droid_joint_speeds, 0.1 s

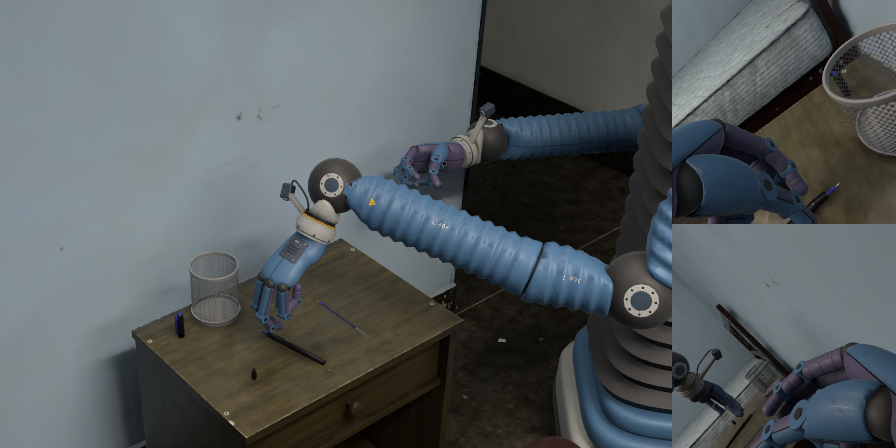R joints 0 16 -15 102 103 -30 1, 590 -44 586, 9 100 0, 100 -9 0, 24, tips 15 22 145, 23 60 142, 6 61 142, -9 31 71. L joints 30 13 -16 84 -13 -87 67, 813 311 522, 4 -5 -100, -58 -82 2, 13, tips 15 -28 144, 24 -56 142, 7 -56 142, -9 -32 70. Torso joints 271. Camera 628 1658 1560, 6 -84 -54, -100 -9 2

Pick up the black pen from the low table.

[0.00, 0.00, 0.00, 0.00, 0.00, 0.00, 0.00, 0.79, 0.000, 0.000, 0.000, 0.000, 0.000, 0.000, 0.000, 0.000, 0.000, 0.000, 0.000, 0.000, 0.04, -0.05, -0.02, -0.18, -0.15, -0.06, 0.13, 0.85, 0.000, 0.000, 0.000, 0.000, 0.000, 0.000, 0.000, 0.000, 0.000, 0.000, 0.000, 0.000, 0.000]
